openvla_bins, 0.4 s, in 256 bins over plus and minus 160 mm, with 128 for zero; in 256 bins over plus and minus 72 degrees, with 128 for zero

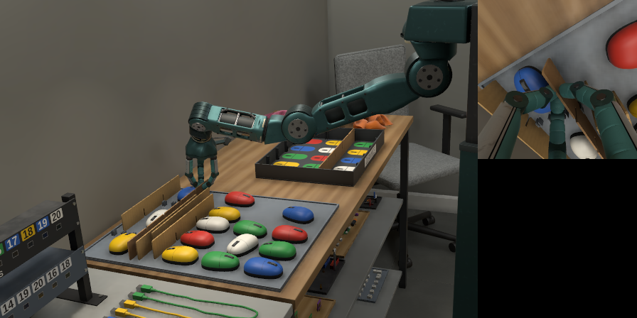R -111 75 1807, -2 93 36, 10 36 -93, 0, tips 0 -6 152, 10 6 152, -6 4 152. Base. Camera 701, -7 -94 -32

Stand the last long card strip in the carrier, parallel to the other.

128 124 127 128 128 128 34 128 129 127 126 127 127 129 128 127 128 128 128
